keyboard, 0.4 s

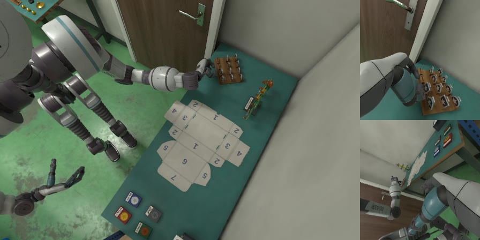R -595 1098 143, 25 3 97, 93 26 -25, 119, tips 21 -14 152, 30 130 154, 6 130 155. L 214 1113 737, 77 62 15, 21 -2 -98, 6, tips 24 -39 133, 26 -77 135, 9 -54 92. Base. Camera 1183, 0 94 34, 100 0 0

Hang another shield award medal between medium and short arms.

L> d31 f15 w6 i1 x1
